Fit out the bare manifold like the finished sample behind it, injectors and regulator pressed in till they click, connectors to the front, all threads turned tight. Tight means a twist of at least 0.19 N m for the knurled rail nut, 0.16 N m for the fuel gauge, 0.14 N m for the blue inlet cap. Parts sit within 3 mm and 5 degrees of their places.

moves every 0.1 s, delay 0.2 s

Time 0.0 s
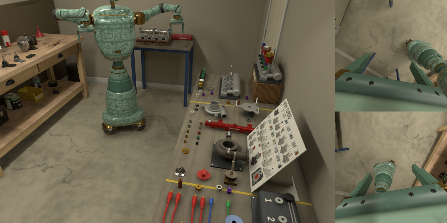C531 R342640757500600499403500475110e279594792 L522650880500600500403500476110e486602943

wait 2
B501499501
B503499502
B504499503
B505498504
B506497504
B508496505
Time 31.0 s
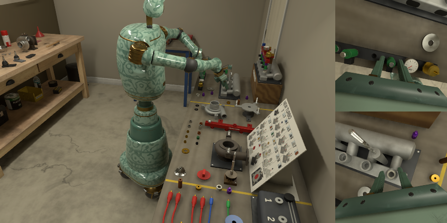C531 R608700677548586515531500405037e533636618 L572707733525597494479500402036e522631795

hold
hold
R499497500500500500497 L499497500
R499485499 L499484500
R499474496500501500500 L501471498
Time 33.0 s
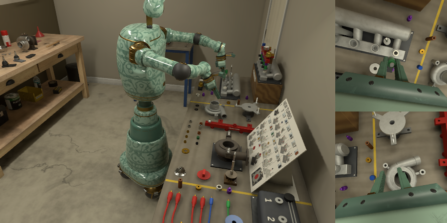C531 R582690613553584493487500401034e513625556 L606683678524597495478500402019e560632745

R479500451499510500500
R480500450499510500500
R479501450499510499500
R479501450499510499500
R480500451500510499500
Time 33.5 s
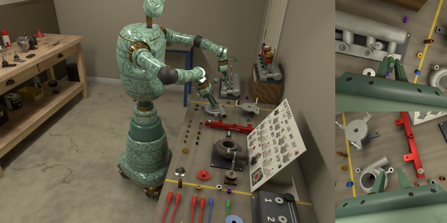C531 R571690586552584483468500405034e494624542 L607688676525597494478500402019e560635744

R480500451500510500500
R480500450499510500500
R480500450499510499500
R479500450499510499500
R479500450499510499500
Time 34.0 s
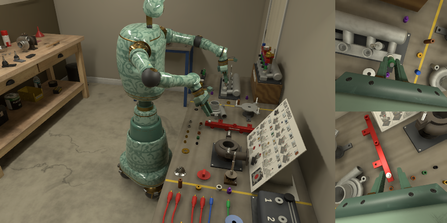C531 R560691558549583473451500413034e474623534 L607688676525597494478500402019e560635744

R480500451499510499500
R480500451499510500500
R480500450499510500500
R480500450499510499500
R480499450499510499500
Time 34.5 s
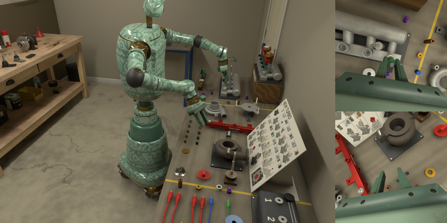C531 R549691531544582463436500423034e458622532 L607688676525597494478500402019e560635744

R480499451499510499500
R479500451499510500500
R479500450499510500500 L500500500
R480499451499510499500
R480500451499510499500
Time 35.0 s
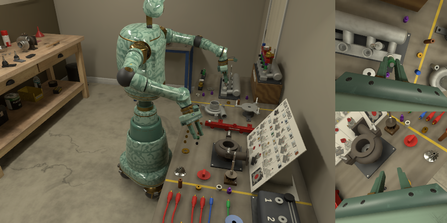C531 R538691503537581454423500437034e450621533 L607688676525597494478500402019e560635744

R481500454499510500500
R488499472
R496499491
hold
hold
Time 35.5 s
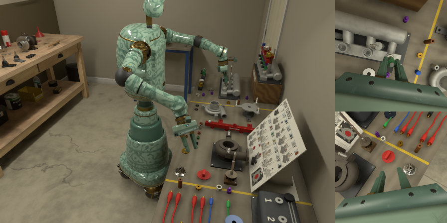C531 R530691482531580449414500449034e449621533 L607688676525597494478500402019e560635744

hold
hold
R492500479500505499500
R483500458499509499500
R479500450499510500500
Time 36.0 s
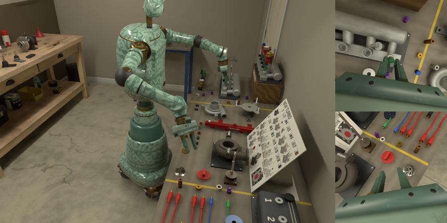C531 R528691479529580448413500451034e449621533 L607688676525597494479500402019e560635744

R479500450499510500500
R481503452499509499500
R482509456498509499500e526508500
R487517470498506500500e526509501
R494521485499503500500
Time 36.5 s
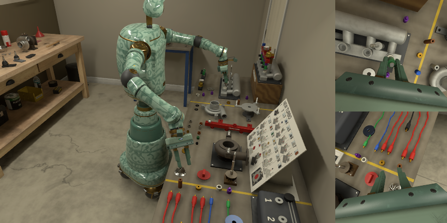C531 R518694453520579442405500467034e459624532 L607688676525597494478500402019e560635744

R498515495
hold
hold
hold
L499504500500498500500
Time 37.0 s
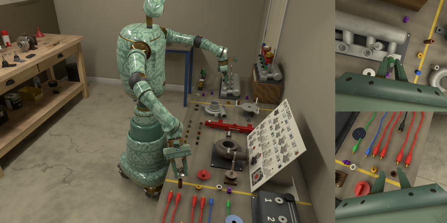C531 R516700449519579441405500470034e465627533 L607688676525597494479500402019e560635744

L498508500500496500500
L499511500
L499512500
L499512500
L500512500
L501512500
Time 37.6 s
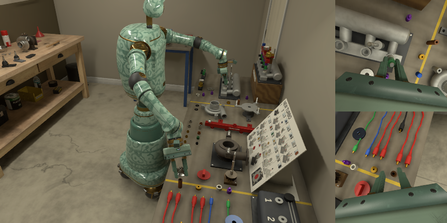C531 R516700449519579441405500470034e465627533 L606694676525597495482500402019e559638743

L502516500
L502517500
L502515500
L502511500
L501506500
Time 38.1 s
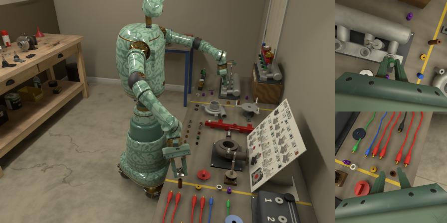C531 R516700449519579441405500470034e465627533 L606695676526596495482500402019e559638743

L501501500
L500497500
L500496500
hold
hold
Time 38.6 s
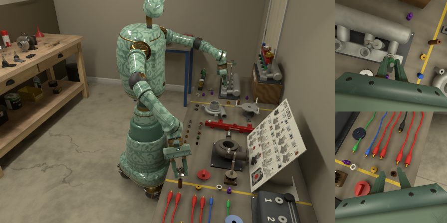C531 R516700449519579441405500470034e465627533 L606695676526596495482500402019e559638744

R497509501 L500496499500500500514
R495518501
R496521501
R498519500
R500512501 L500500501
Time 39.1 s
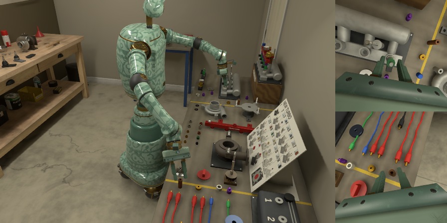C531 R515706449519579441405500470034e466630534 L606694675526596495482500402033e559638743

R500503501500500500466
hold
R499499500
hold
R500497500 L499498500500500500507
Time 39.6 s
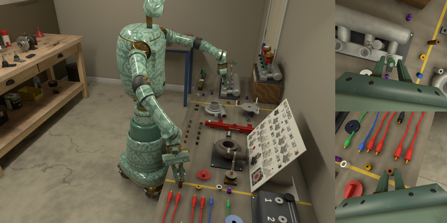C531 R515709449519579441405500470016e468632534 L607694676526596495482500402033e559638743

R500485501 L496487500
R501473504500499500500 L490478499500500500494
R506471518500497500500 L473489498500500498500
R514476534500494500500 L456507497500500497500
R520482548500491500500 L449516496499501497500
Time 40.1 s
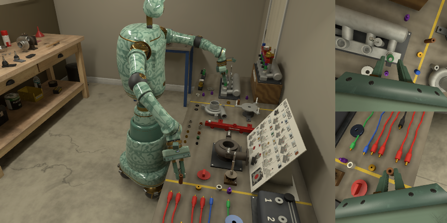C531 R517701453520579442405500468016e461626533 L601689675527596495482500402034e559635746

R524487557500489500500 L448517495499501497500
R526489561501488500500 L448517495499501497500
R526489561501488500500 L449517495499501497500
R527489561501488500500 L449517495499501497500
R527490561500488500500 L451518495500501497506
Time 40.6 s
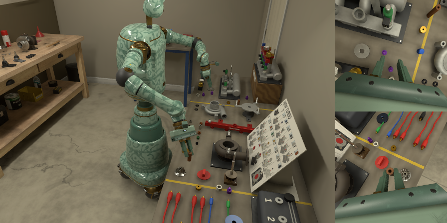C531 R529693482531578446413500450016e449621533 L573698673534594493480500402034e557641749

R527490561500488500500 L464521497500501498500
R526490561501488500500 L480523498
R526490561501488500500 L491515500
R526490561501488500500 L498505500
R527490562501488501500e527499499
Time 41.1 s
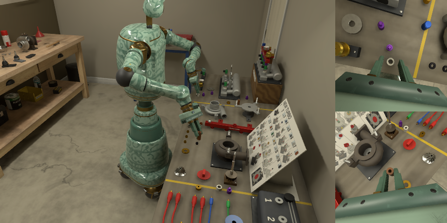C531 R543687515542578454426500432016e452621532 L557708671537593492479500402040e554649746

R526490561500488500500e530497500
R526489560500488500500
R526489560500489500500
R526489560500489500500
R526489561501488500500
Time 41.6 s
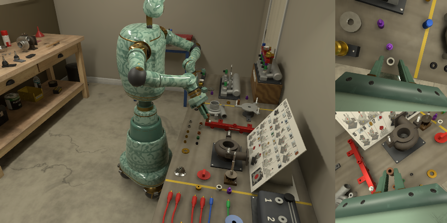C531 R558681548551579464443499418016e469621533 L557708671536593492479500402040e554649746

R526489560501488500500
R525489560500488500500e547492517
R525489560500488500500e547492521
R526488560500488500500
R526488561501489500500
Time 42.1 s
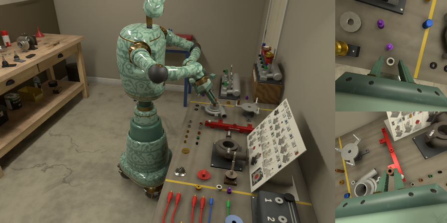C531 R572675581557579476462499407016e493618541 L557708671536593492479500402040e554649746

R525489560501489500500
R525489560500488499500
R525489560500488499500
R526488560500488500500
R526488560501488500500
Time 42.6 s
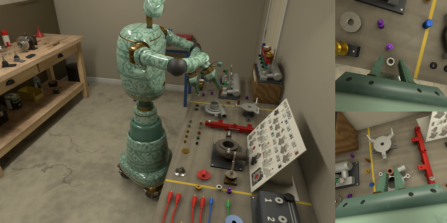C531 R586669614561579489483499402016e516615559 L557708671536593492479500402040e554649746

R526488560501488499500e527501542
R526488560500488499500e524503544
R525488559500488499500
R526488560501488499500
R526488560501488499500
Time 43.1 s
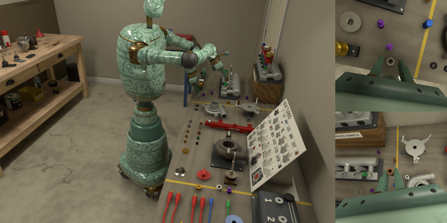C531 R600663647561579502505499400016e531615583 L557708671536593492479500402040e554649746

R526488559500489499500
R526491558500489499500
R525496556501489499500
R518509540501492499500
R511520523500495499500 L499499500
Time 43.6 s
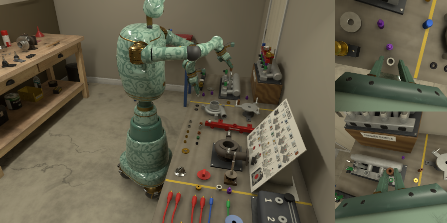C531 R614659679559579516526500403016e536615615 L557708671536593492479500402040e554649746

R506516508
R502506500
hold
hold
R500500499
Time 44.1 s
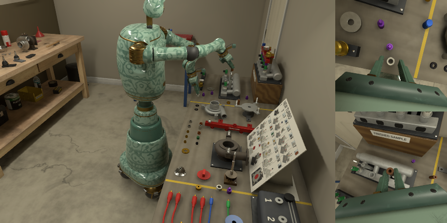C531 R617665686559579518530500405016e535620623 L557708671536593492479500402040e554649746

hold
R499503500
R499509500
R499514499
R500517499
R500521500
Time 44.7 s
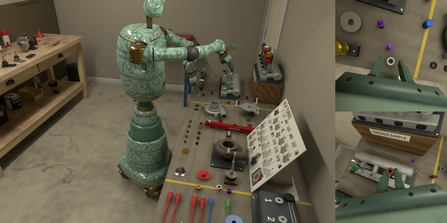C531 R617669686559579518530500405016e535622623 L557708671536593492479500402040e554649746

R499528500
R500529500
R500523500
R500514500
hold
